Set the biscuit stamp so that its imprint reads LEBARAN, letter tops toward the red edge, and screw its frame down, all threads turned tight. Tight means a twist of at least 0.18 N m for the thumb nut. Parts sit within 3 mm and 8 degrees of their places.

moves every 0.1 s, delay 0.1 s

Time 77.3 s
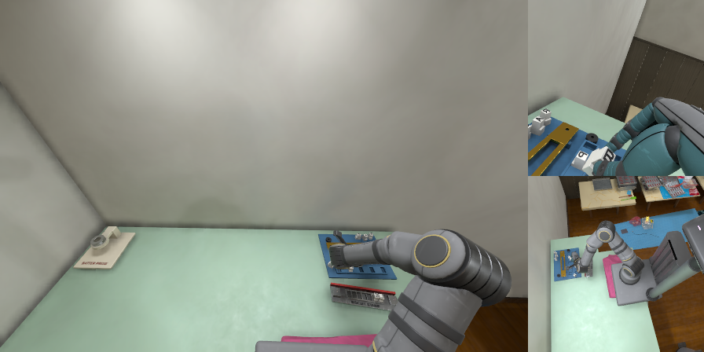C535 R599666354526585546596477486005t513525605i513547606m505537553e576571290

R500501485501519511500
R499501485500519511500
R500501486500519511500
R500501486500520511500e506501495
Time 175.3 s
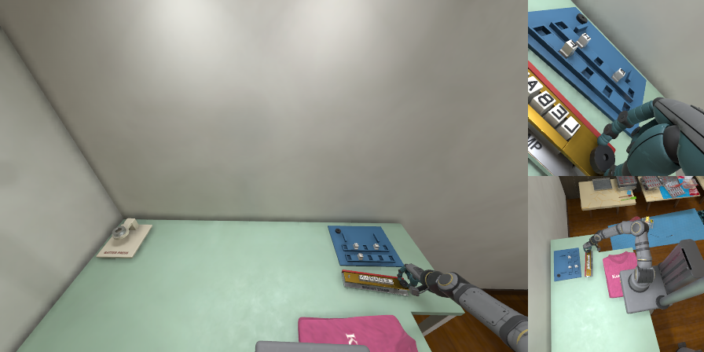C535 R633680340500600500514500599005t501526605i524549605m506538558e603588257

Rt511508498i493491496
Rt512508498
Rt512509497i494490495
Rt511511497i495489496
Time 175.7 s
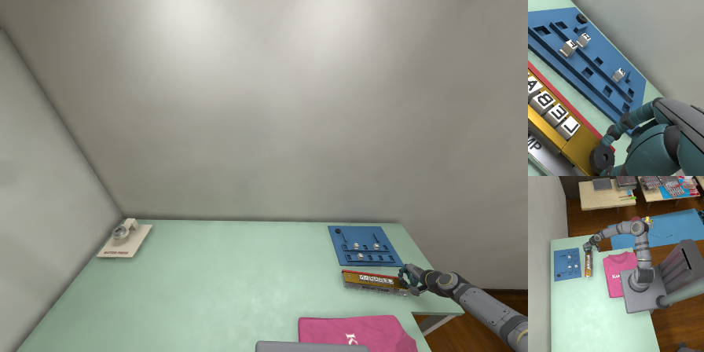C535 R633680340500600500514500599010t505522605i519552606m506538558e603588257

Rt510512497
hold
Rt503498500i498502500
R499500501t502495500i499504500
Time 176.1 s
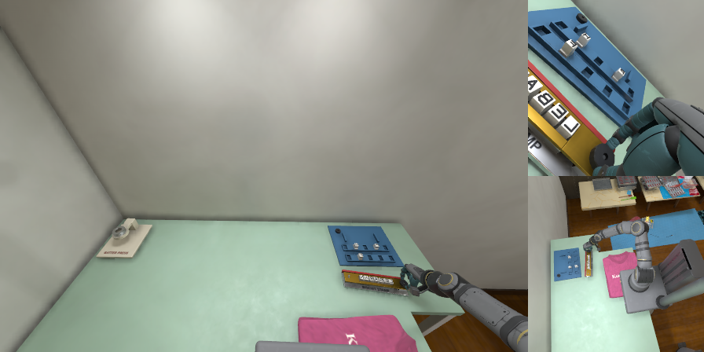C535 R633680340500600500514500599012t511521605i513553606m506538558e603588257

Rt500495500i501504500
Rt495498500i506502500
Rt489502500i511499500
Rt486506500i513495500
